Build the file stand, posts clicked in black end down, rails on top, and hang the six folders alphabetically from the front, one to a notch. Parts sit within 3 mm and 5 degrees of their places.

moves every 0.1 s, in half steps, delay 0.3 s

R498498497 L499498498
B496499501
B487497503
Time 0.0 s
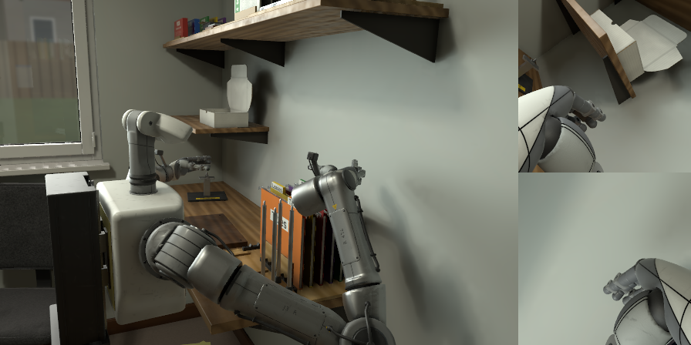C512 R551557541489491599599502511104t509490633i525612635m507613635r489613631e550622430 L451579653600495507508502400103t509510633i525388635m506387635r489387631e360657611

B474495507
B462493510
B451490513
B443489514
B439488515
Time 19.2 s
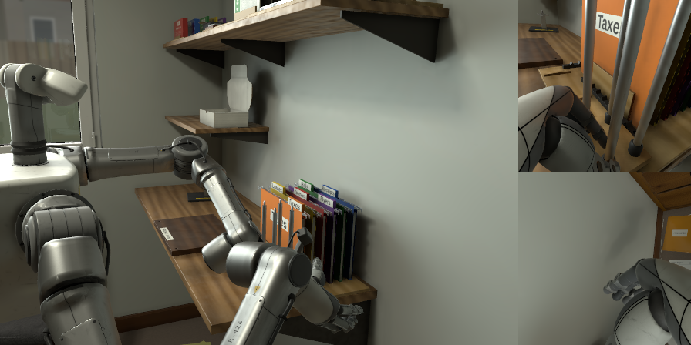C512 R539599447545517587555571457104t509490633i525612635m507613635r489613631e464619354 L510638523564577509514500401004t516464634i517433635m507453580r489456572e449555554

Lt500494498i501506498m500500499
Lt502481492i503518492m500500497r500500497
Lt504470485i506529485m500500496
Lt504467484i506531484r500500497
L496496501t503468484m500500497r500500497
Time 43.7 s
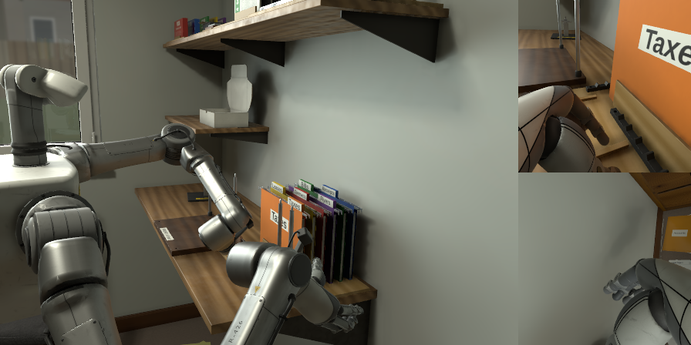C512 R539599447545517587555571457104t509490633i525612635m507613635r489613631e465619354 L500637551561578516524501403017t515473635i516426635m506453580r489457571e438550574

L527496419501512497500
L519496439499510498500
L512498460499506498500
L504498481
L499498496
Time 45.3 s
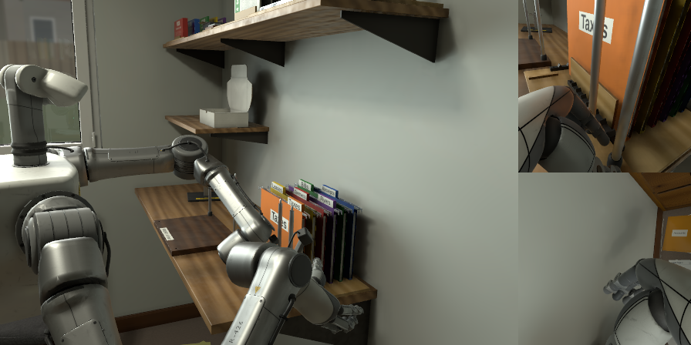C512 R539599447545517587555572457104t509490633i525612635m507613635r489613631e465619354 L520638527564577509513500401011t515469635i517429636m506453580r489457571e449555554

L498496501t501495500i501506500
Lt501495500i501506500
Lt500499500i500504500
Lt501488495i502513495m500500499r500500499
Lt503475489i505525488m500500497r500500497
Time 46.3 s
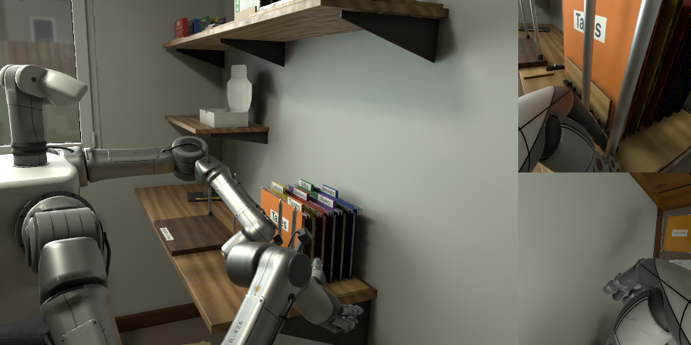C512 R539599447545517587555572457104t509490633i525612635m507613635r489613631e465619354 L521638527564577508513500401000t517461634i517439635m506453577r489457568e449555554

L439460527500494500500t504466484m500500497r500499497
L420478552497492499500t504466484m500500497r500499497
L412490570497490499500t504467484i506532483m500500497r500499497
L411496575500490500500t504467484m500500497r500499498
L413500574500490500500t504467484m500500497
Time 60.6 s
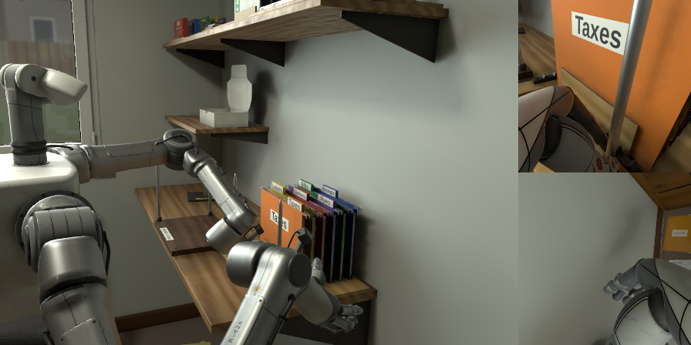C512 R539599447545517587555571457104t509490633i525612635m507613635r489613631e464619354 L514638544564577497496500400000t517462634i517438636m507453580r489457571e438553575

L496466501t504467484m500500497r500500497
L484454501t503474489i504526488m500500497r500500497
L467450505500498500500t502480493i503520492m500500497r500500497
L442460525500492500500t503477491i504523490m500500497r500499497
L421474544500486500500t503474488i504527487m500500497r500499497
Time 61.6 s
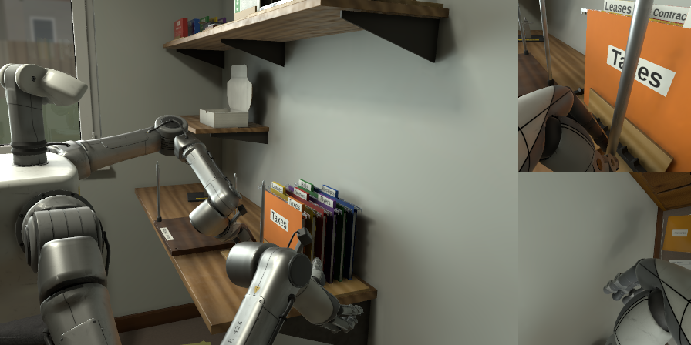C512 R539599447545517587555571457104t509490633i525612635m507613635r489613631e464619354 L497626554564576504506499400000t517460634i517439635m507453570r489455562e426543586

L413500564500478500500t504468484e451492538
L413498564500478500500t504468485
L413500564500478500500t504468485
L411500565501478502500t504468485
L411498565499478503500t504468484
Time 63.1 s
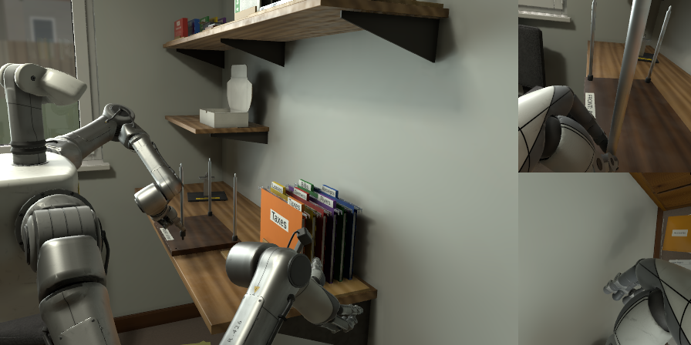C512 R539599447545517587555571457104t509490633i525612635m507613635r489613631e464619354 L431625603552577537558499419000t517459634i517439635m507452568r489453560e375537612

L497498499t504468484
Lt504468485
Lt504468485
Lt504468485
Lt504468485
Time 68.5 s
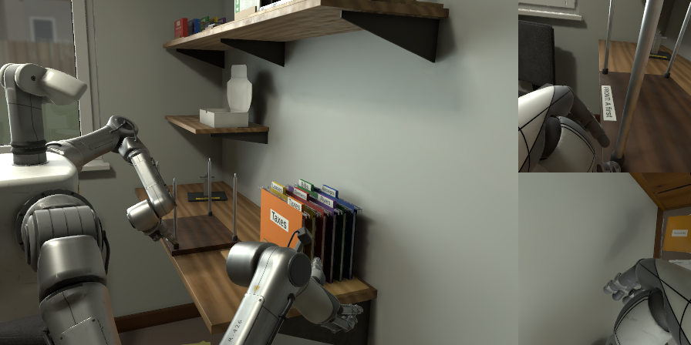C512 R539599447545517587555571457104t509490633i525612635m507613635r489613631e464619354 L426636598550578537559500420012t516468634i516429635m507451572r489455565e383547613

L607500526502510496500m499500502e545494481
L603498534507510495500m499500502r500500501e540498485
L602498537507512495500e538502484
L602498539508512494500
L603498544510510493500
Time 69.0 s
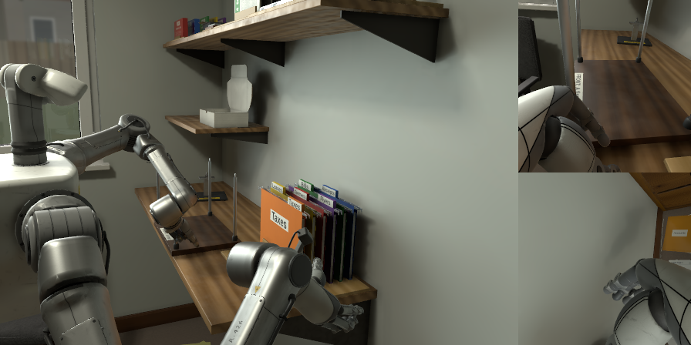C512 R539599447545518587555572457104t509490633i525612635m507613635r489613631e464619354 L448636596552580530553497415013t515470634i517428635m507453578r489456571e393546609

L601496545510510493500
L601498545510510493500m500499501
L597498543508510494500
L590498540508508494500
L574498534508506494500
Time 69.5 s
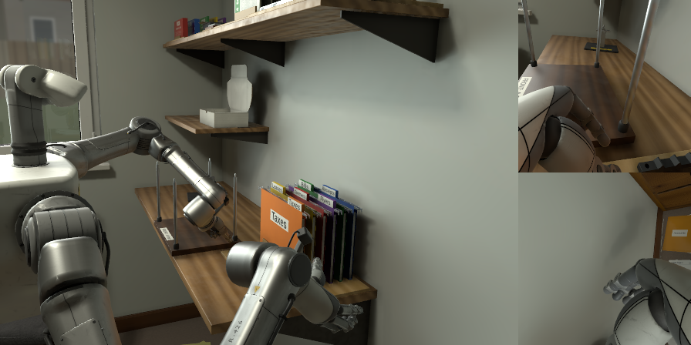C512 R539599447545518587555571457104t509490633i525612635m507613635r489613631e465619354 L479635608558575531544502410013t515470635i517428635m506453579r489456571e406548603

L553498524507506495500
L530496516
hold
L499498503
hold
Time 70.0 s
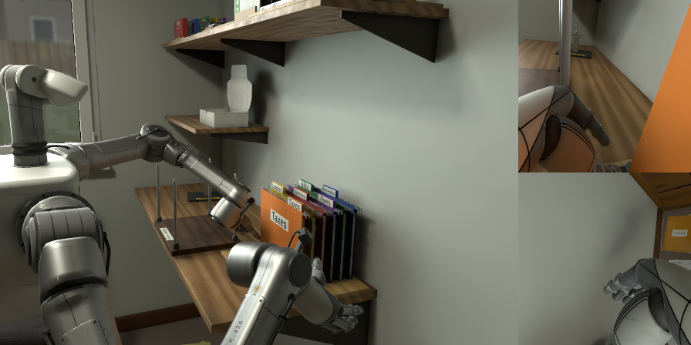C512 R539599447545518587555572457104t509490633i525612635m507613635r489613631e464619354 L500635616562571532539507408013t515470635i517428635m506453580r489456571e413552599

hold
hold
hold
L497498502
hold
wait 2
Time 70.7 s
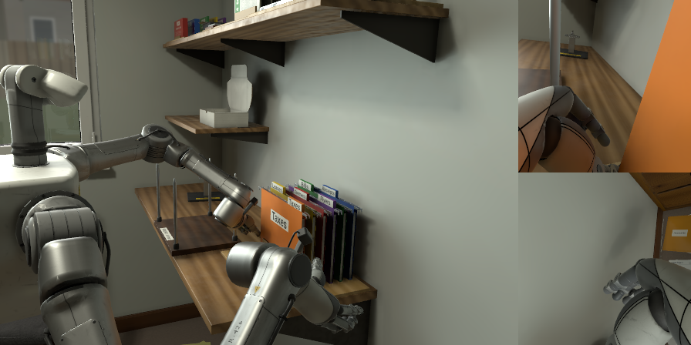C512 R539599447545517587555572457104t509490633i525612635m507613635r489613631e464619354 L500635617563571532539507408013t515470635i517428635m506453580r489456571e413552599

L496518501
L496538501502502499500
L496544501
L497536499t500497500i499501500
L497530499t501494500i500505500
L496524501e514516493
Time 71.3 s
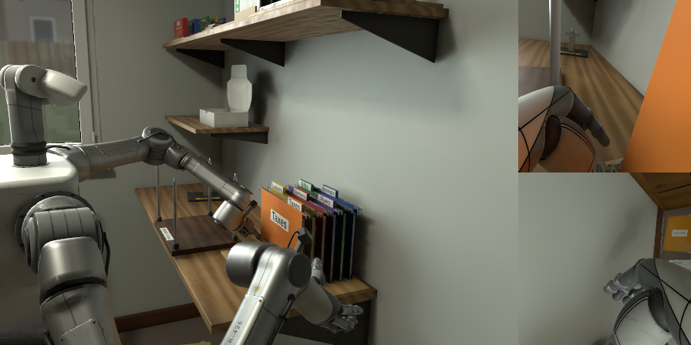C512 R539599447545517587555572457104t509490633i525612635m507613635r489613631e464619354 L500640617563571532538507408013t515470635i517428635m506453580r489456571e414557599

L496512501t501495500i500505500
Lt501495500i500505500
Lt501495500i500505500
Lt501495500i501506500
Lt501491497i501508497
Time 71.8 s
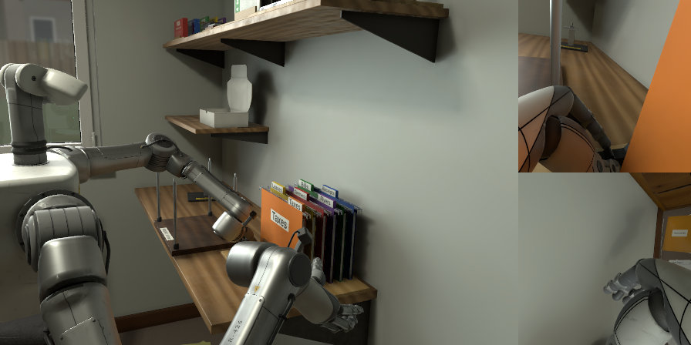C512 R539599447545517587555571457104t509490633i525612635m507613635r489613631e464619354 L500646617563570532538507408005t516464635i517433636m506453580r489456571e416559598

Lt503475490i504523490m500500497r500500497
Lt505461480i507536480
Lt505458477i508538478m500500496r500500497
Lt505458477i508539477m500500497r500500497
Lt504465483i507533482m500500497r500500497
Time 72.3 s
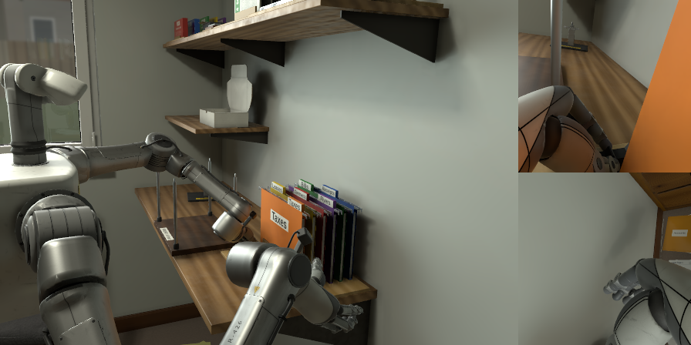C512 R539599447545517587555572457104t509490633i525612635m507613635r489613631e464619354 L500646617563570532538507408000t517461635i517437635m506452579r489456570e416560598

L497496499t503473489i505527488m500500497r500500497
L497480499t502481493i503519493m500500497r500499497
L497462499t502480493m500500497r500499497
L497454499t502480492m500500497r500499497
L496462501t502478491i504522491m500500497r500499497
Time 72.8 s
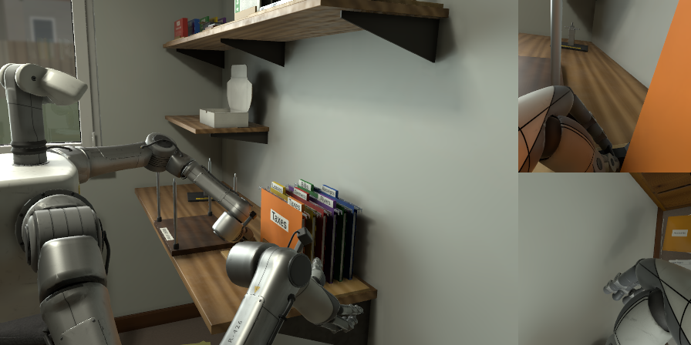C512 R539599447545517587555571457104t509490633i525612635m507613635r489613631e464619354 L500646617563571532538507408000t517461634i517437635m507452574r489456565e416559598

L498476501t503474489i505526488m500500497
Lt503470487i506530486m500500497r500499499
Lt504466484i507533483
Lt505462481i508536480
L496494501t505459478i508539477
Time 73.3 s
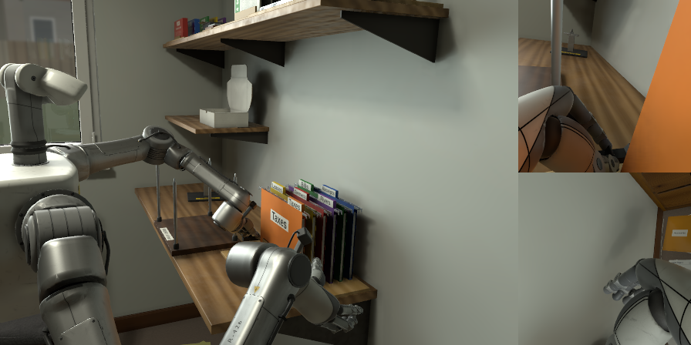C512 R539599447545517587555571457104t509490633i525612635m507613635r489613631e464619354 L500637616563571532538507408000t517461634i517437635m507452570r489454561e414554599

L493474500t505459478
L490450500501500497500t505459478
L472426495t505460478
L452414487t505460478i508540476
L438408484501500497500t505460478
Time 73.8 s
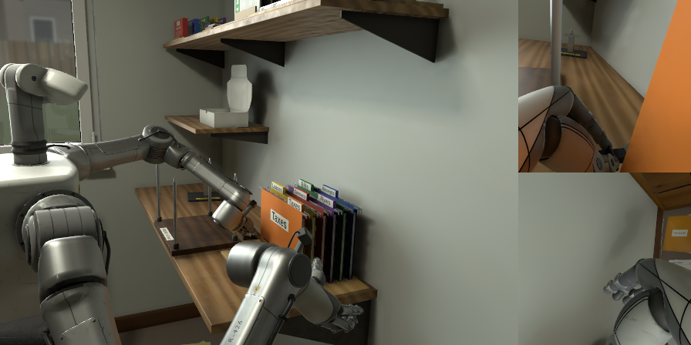C512 R539599447545517587555572457104t509490633i525612635m507613635r489613631e464619353 L500634617563570532538507408000t517460634i517437635m507452568r489454561e412550600

L434408485t505460478
L434408485501500497500t505460478
L434408485501500497500t505460478
L434408485502500496500t505460478
L433408483t505460478e433442502
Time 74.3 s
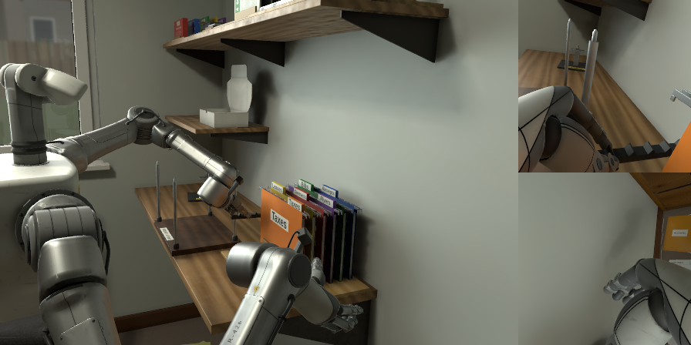C512 R539599447545517587555571457104t509490633i525612635m507613635r489613631e464619353 L486612613565569532538507408000t517460634i517437635m507452568r489454561e397533604

L433408483t505460478e431444498
L431410487501498497500t505460478e424452499
L429412495t505460478
L426414505501500497500t505460478
L421422520t505460478
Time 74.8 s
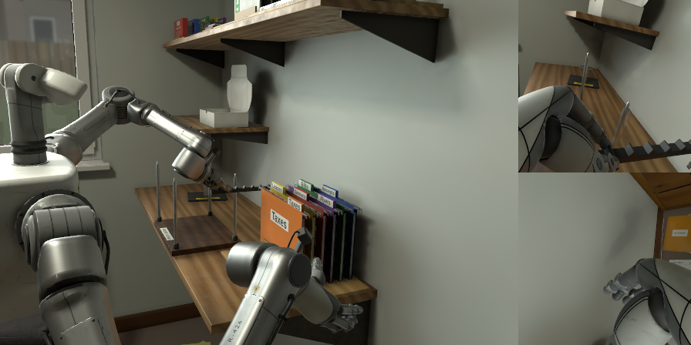C512 R539599447545517587555571457104t509490633i525612635m507613635r489613631e464619354 L469587608567567533538507408000t517460634i517437635m507452568r489454561e377518605

L417430535501500497500t505460478
L420444552t505460478
L422458567t505460478
L428474578t505460478
L432488588501500497500t505460478
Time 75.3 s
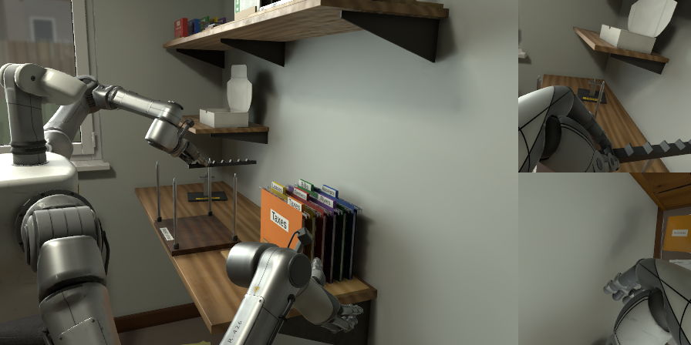C512 R539599447545517587555571457104t509490633i525612635m507613635r489613631e464619354 L449567613568565533538506408000t517460634i517437635m507452568r489454561e346516605

L438500593t505460479
L442508595t505460479
L446512598t505460478
L447512596t505460478
L447512596t505460478
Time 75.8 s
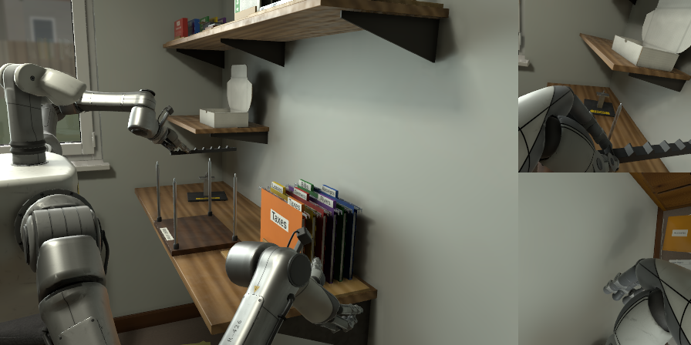C512 R539599447545517587555571457104t509490633i525612635m507613635r489613631e464619354 L432563636569565533538506408000t517460634i517437635m507452568r489454561e320526602

L447512596t505460479
L449514595t505460479
L450514594500498500500t505460479
L453512590t505460479
L458512580t505460479
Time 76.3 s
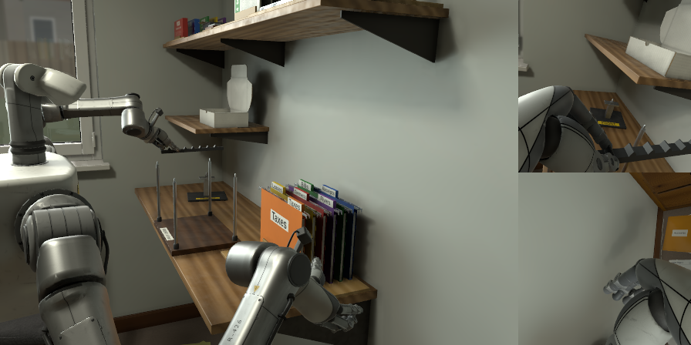C512 R539599447545517587555571457104t509490633i525612635m507613635r489613631e464619354 L418567662569565532538506408000t517460634i517437635m507452568r489454561e310531598

L471520554t505460479
L485524527t505460479
L496514508t505460479
Lt505460479
Lt505463481i508538478m500499499r500499499
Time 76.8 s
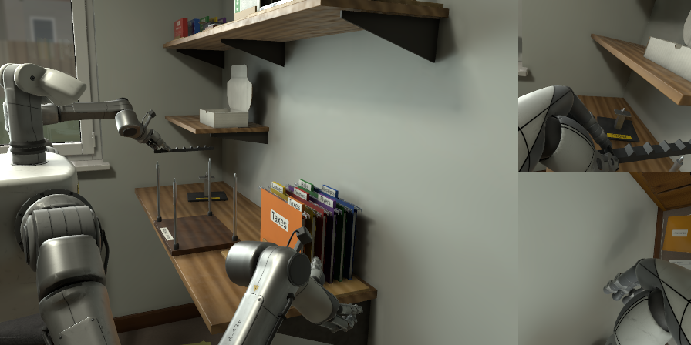C512 R539599448545518587555571457104t509490633i525612635m507613635r489613631e464619354 L408572682568565533539506408000t517460634i517437635m507452568r489454561e309532598

Lt503470486i506531484
L501498497t503471487i506530485
Lt503471487
L501502497t503471487
L499508496502498499500t503471487
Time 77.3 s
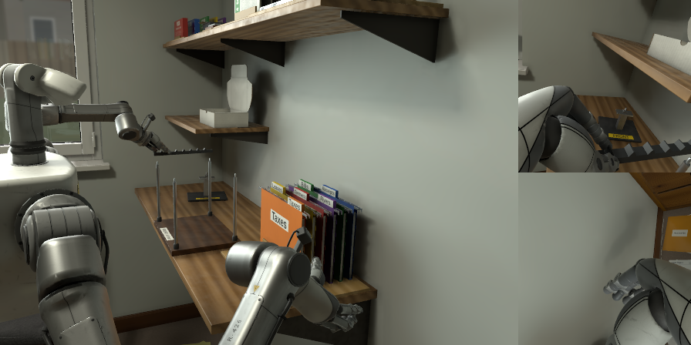C512 R539599447545517587555571457104t509490633i525612635m507613635r489613631e464619354 L407574683568565533539506408000t517460634i517437635m507451567r489453560e309532598

L501514494503496501500t503471487
L501516494t503471487
L499510496501498502500t503471487
L498504497t503471487
Lt503471487
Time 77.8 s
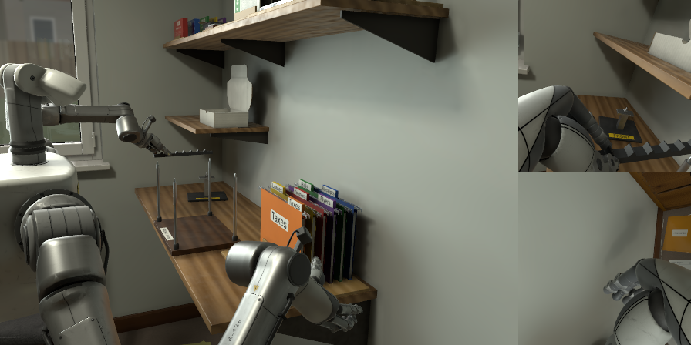C512 R539599447545518587555571457104t509490633i525612635m507613635r489613631e464619354 L408576683568565535540507409000t517461634i517437635m507451567r489453560e310532599

Lt503471487
Lt503471487
Lt503471487
Lt503471487
L499496496t503471487
Lt503471487
Lt503471487
Lt503471487
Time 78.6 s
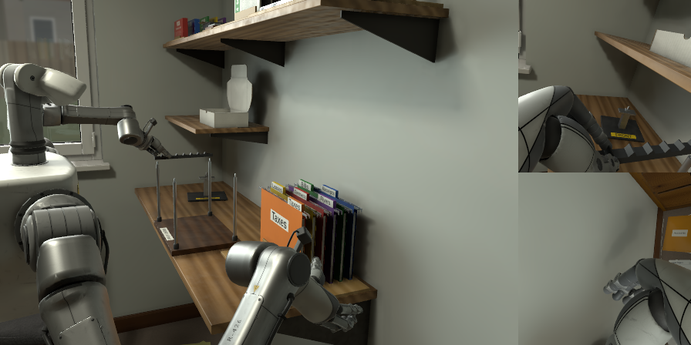C512 R539599448545518587555571457104t509490633i525612635m507613635r489613631e464619354 L408578682567565535541507409001t517461634i517437635m507451567r489453560e310532599

Lt503471487
Lt503471487
L499502498t503471487
L497506499499500498500t503471487
L497512499t503471487
L499516498t503471487
L498520497t503471487
L498518497t503471487
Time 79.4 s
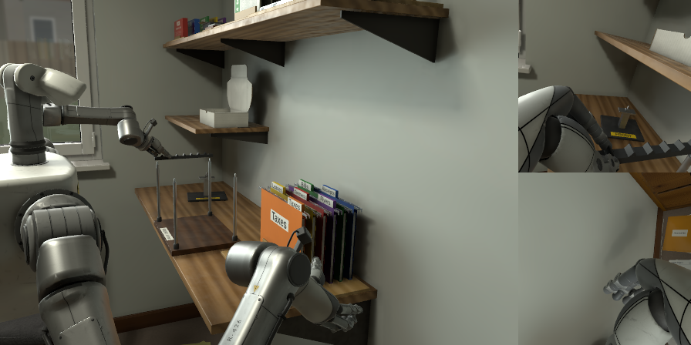C512 R539599447545518587555571457104t509490633i525612635m507613635r489613631e464619354 L408579682567565535541507409001t517461634i517437635m507451567r489453560e311532599

L498510497t503471487
L501502497t503471487
Lt504467484i507533482
Lt504463481i508537479
Lt503470487i506530485
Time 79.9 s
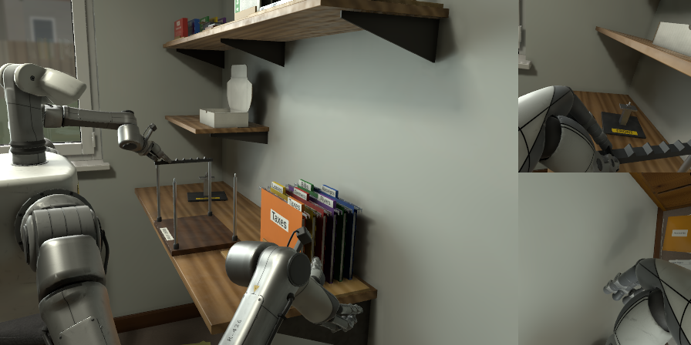C512 R539599447545517587555571457104t509490633i525612635m507613635r489613631e464619354 L408583682567565535541507409001t517461634i517437635m507451567r489453559e311533599

L499500498t501489497i502511497
L499498498t500501500i500499500
L499498498500500500500
Lt500501500i500499500
hold
L498494497t500502500i500498500
L494474495t499507499i499493499m500502503r500502503
L495456486498500501500t500502499i499498499m500501505r500502505
L519466460493502505500t500501500i499500500r500503506
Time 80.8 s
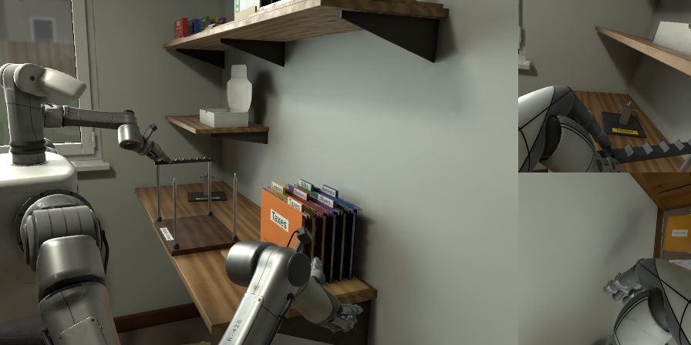C512 R539599447545518587555571457104t509490633i525612635m507613635r489613631e464619354 L408583682567566535541507409004t516463635i517435636m507451567r489453559e311533599

L551488436490502510500t500498500i500503500m500500503r500501506
L574512423487500513500m500503505r500501506
L580526422487500513500t500499500i500502500m500502505
L579532420489502512500m500501504r500501503
L573532419491502511500m500500503e573482525
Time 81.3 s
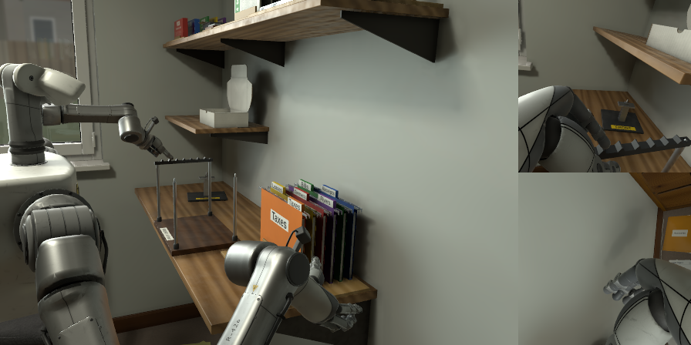C512 R538599447546517587555571457104t509490633i525612635m507613635r489613631e464619354 L414578673564570531540504408007t516466634i516432635m507452572r489456567e315531601

L570532418494500509500m500500502r500500501
L572530417495500506500m500499502
L572536417495500506500
L570536418495502506500m500499501
L569536417496502505500m500499501
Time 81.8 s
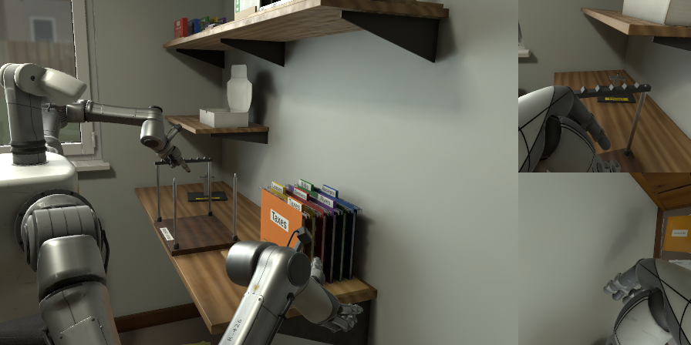C512 R539599447545518587555571457104t509490633i525612635m507613635r489613631e464619354 L434587651557579525540500408005t516465634i517433636m507455578r489457571e334528608

L566536416498500504500e605496508
L566536416498500504500e610498502
L568534415e614506497
L568536415498502504500e614510493
L566536416
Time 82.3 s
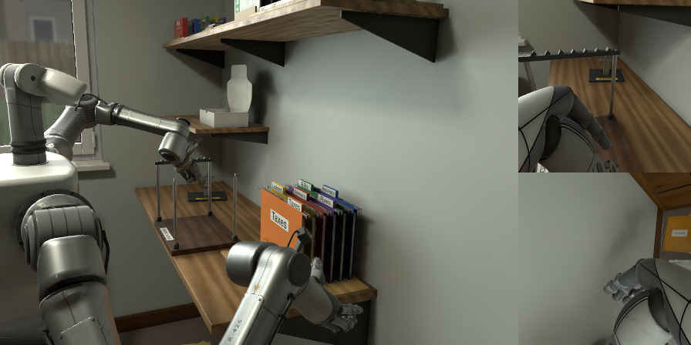C512 R539599447546518587555571457104t509490633i525612635m507613635r489613631e464619354 L453597630553582522539499408006t516465634i517433635m507453580r489457571e360527611

L566536419499500503500
L566538416498500504500
L566538416498500504500
L566536416499500503500
L566536416499502503500
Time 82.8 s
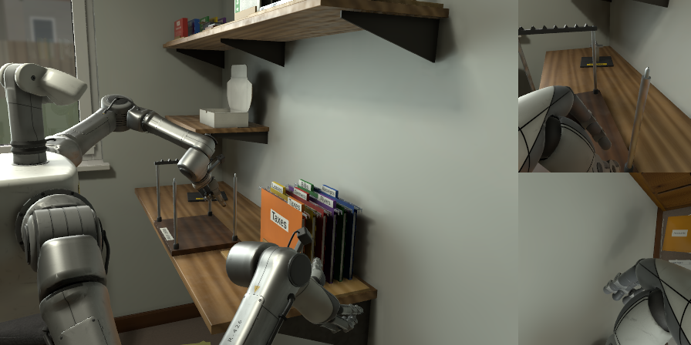C512 R539599447546518587555571457104t509490633i525612635m507613635r489613631e464619354 L471607607551584521539499408006t516465634i517434635m507453580r489457571e390531607

L565536417498502504500e598530448
L563536418e593530441
L566536419498500501500
L566536419499500503500
L565536417499502503500
